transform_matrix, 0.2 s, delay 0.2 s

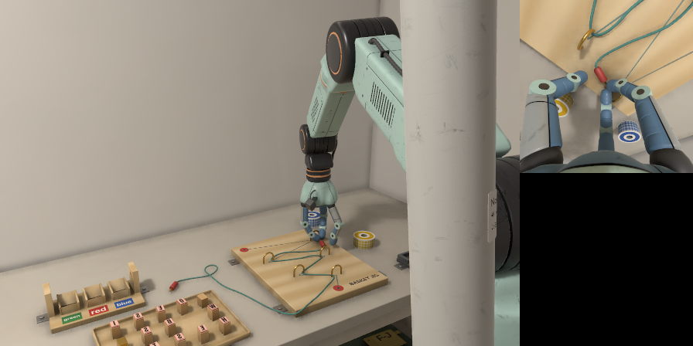R 475 -338 38, -7 0 -100, 100 -6 -7, 23, tips 0 -39 146, 8 4 146, -9 5 146. Base. Camera -174 483 548, 69 -65 -31, -69 -72 -2
matrix: 0.058 0.996 -0.067 0.475 0.998 -0.058 -0.001 -0.338 -0.005 -0.067 -0.998 0.038; gripper: 0.023; thumb: 0.000 -0.039 0.146; index: 0.008 0.004 0.146; middle: -0.009 0.005 0.146
base: 0.000 0.000 0.000

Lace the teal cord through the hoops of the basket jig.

gripper: 0.026; thumb: 0.000 -0.017 0.147; index: 0.020 0.012 0.146; middle: -0.020 0.012 0.146
